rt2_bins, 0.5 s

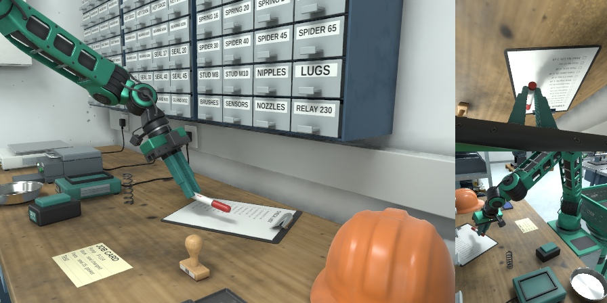R 857 -19 75, 29 -43 -86, 93 32 15, 15. Camera 385 -789 347, 60 78 -18, 79 -61 0

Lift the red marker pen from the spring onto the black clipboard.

0 139 119 96 91 145 159 255
